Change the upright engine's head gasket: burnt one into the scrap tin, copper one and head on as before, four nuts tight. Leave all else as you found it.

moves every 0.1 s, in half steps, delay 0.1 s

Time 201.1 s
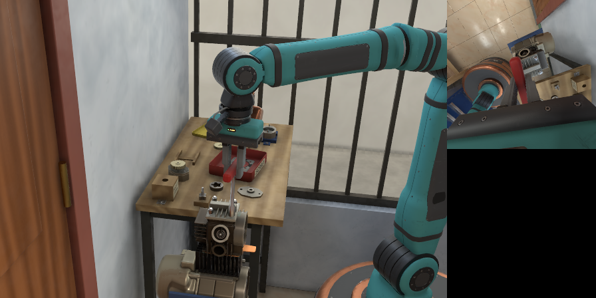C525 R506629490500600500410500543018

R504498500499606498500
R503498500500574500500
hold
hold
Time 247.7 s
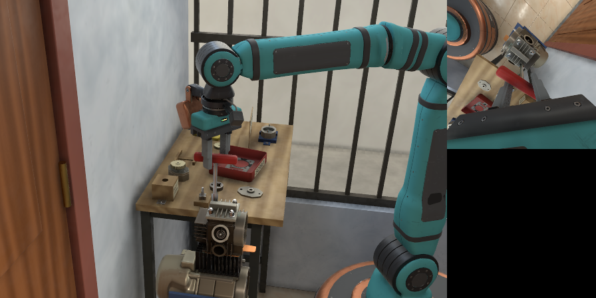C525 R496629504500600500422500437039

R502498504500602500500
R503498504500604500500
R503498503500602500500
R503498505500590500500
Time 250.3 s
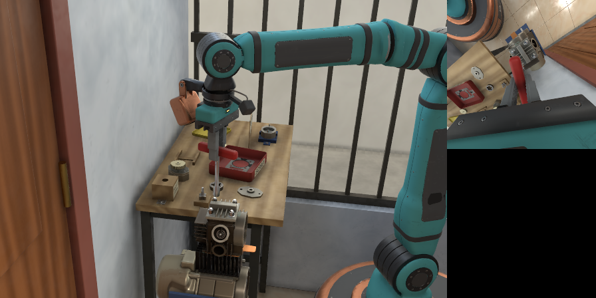C525 R497624503500600501454501411018

R526494465498360501500
R532498460498354500500
R532498458500352500500
R531498459500352500500
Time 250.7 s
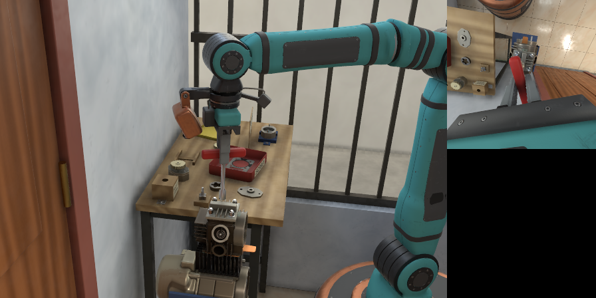C525 R501624497500600500530500405018

R530496463500350500500
R525496469498352499500
R518496478499354499500
R511498487499356498500
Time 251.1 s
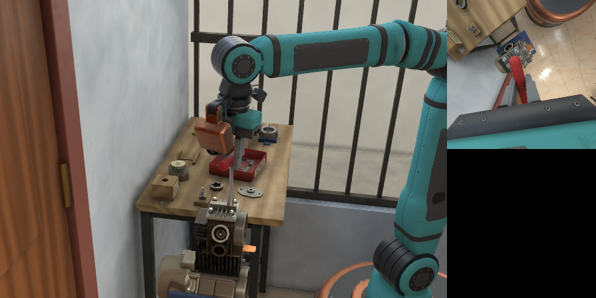C525 R506624491500600500596500471018

R507504496500358500500
R504508500500360500500
R504512502500380500500
R502514501500406500500
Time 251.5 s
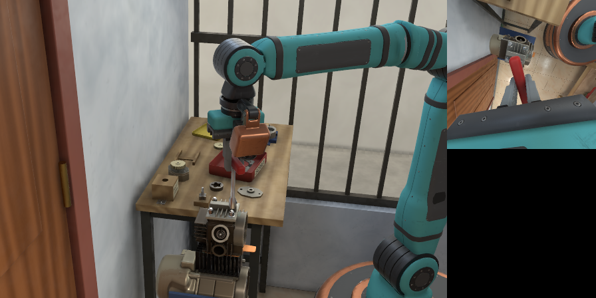C525 R506625490500600500591500540018

R502520501500442500500
R502524501
R502520501500506500500
R501512501501536499500
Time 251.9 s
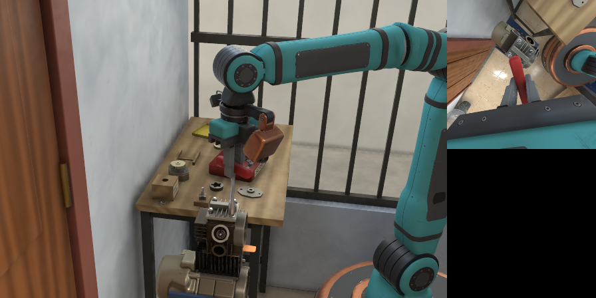C525 R506629490500600499574501567018

R501502501501564499500
R502498501501582498500
R503498502500596500500
R503498504500602500500
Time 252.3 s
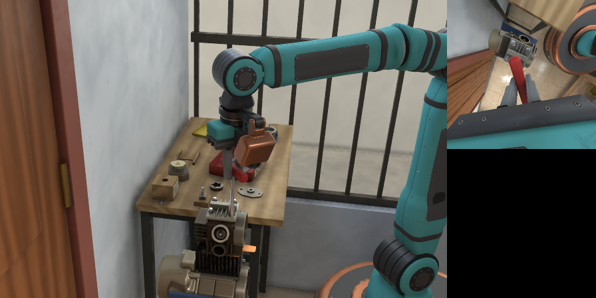C525 R506630490500600500594500535018

R503498503500604500500
R503500503500604500500
R502500502500604500500
R502500502500604500500
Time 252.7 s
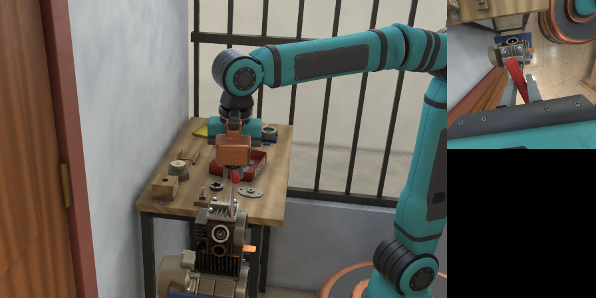C525 R506630490500600500599500487022

R503498504500606500500
R503498503500606500500
R504498503500606500500
R501498502500606500500
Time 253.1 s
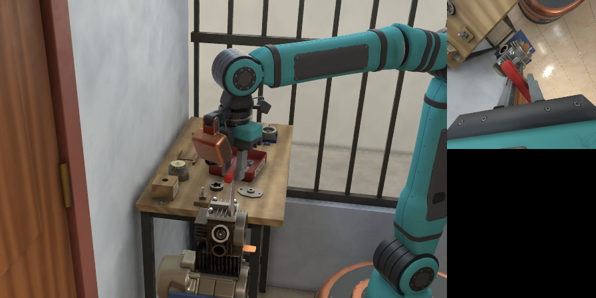C525 R506630490500600500573500431027

R501498501500606500500
R502500501500606500500
R502500501500608500500
R501500503500608500500
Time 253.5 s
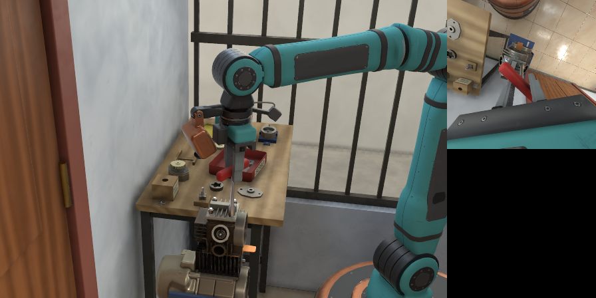C525 R506630490500600500526500403031

R501500502502608501500
R502498502502608500500
R502498502500610500500
R500498502500612500500
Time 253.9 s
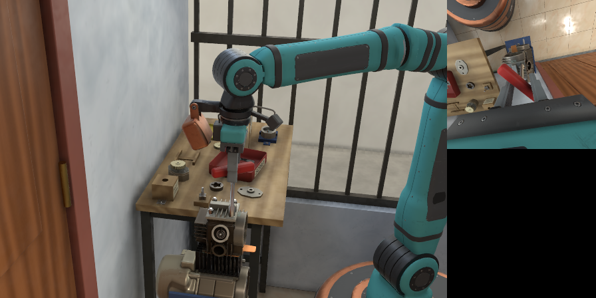C525 R506630490500600500472500404034

R501498504500612500500
R502498504500612500500
R502498503500614500500
R503498503500614500500
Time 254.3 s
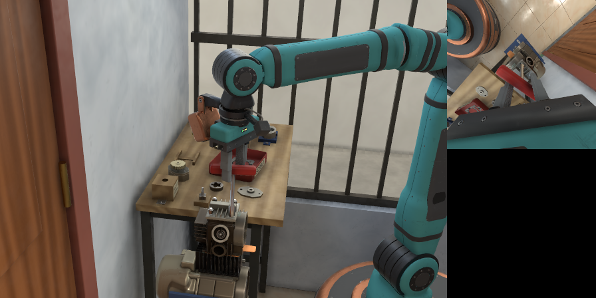C525 R506630490500600500431500428037

R502498504500614500500
R502498504500614500500
R503498504500602500500
R503498503500584500500
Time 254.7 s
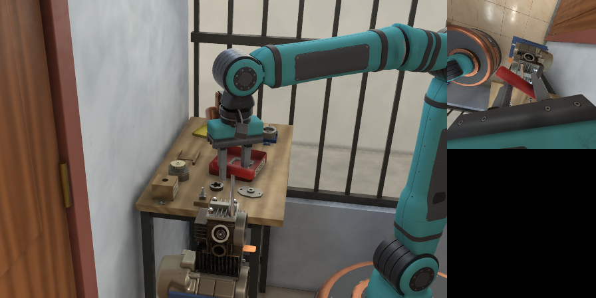C525 R506630490500600500404500473040

R503498505500560500500
R501498504500542500500
hold
hold
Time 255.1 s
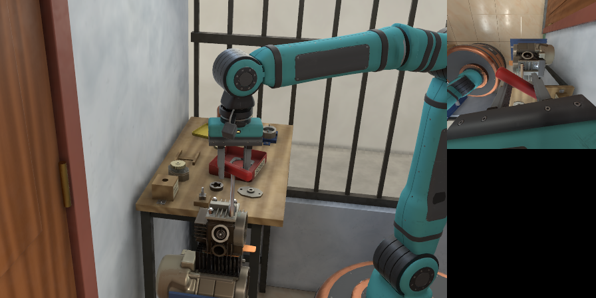C525 R506630490500600500400500495041

hold
R502498504500538500500
R502498504500552500500
R502498504500564500500
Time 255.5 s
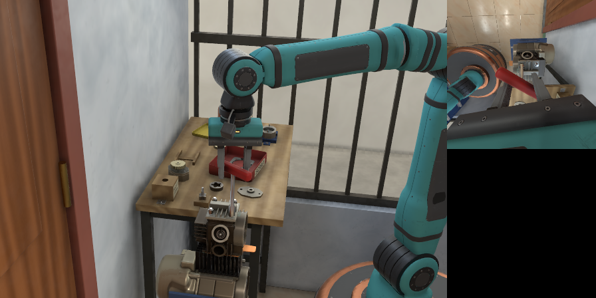C525 R506630490500600500400500502042

R502498504500564500500
R502498504500554500500
hold
hold
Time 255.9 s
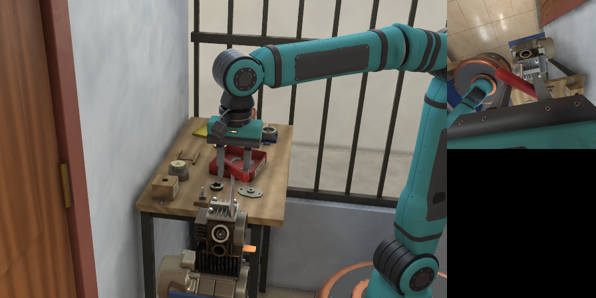C525 R506630490500600500402500520044

hold
hold
R503498504500534500500
R503498505500542500500
R503498505500550500500
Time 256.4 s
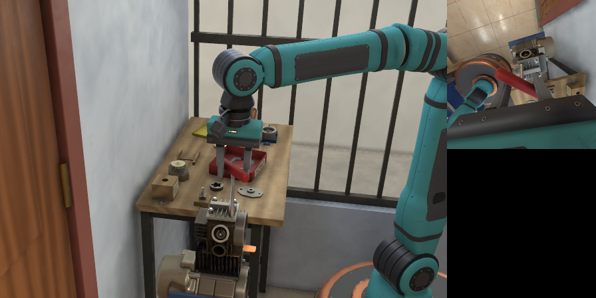C525 R506630490500600500402500521045

R503498505500554500500
hold
R504498505500542500500
hold
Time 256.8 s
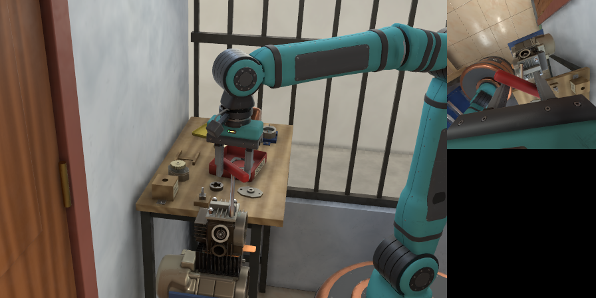C525 R506630490500600500405500530051

hold
hold
R504500505500518500500
R504502505500496500500
R502502506500466500500
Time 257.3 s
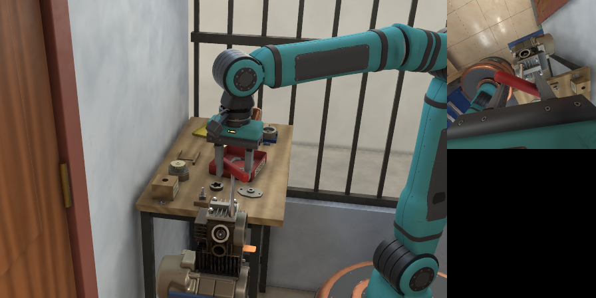C525 R506630490500600500405500530052

R502502506500434500500
R503502503500412500500
R504500501500406500500
R504500500500402500500
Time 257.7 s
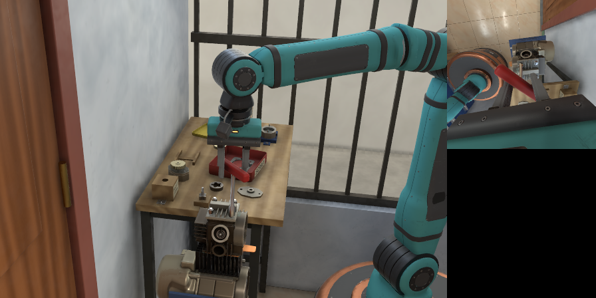C525 R506630490500600500400500498034

R504500501500404500500
R504498501500424500500
R504496502500450500500
R504480500500476500500
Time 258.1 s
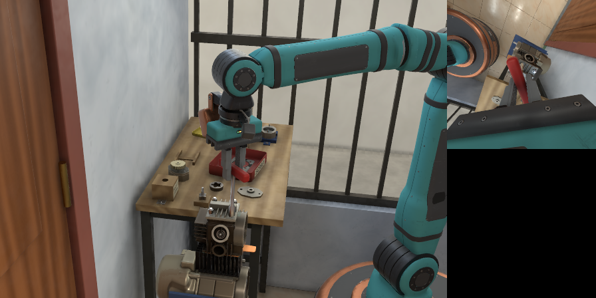C525 R506630490500600500418500443018

R504464501500486500500
R502460501500474500500
R496468502500448500500
R487482502500412500500
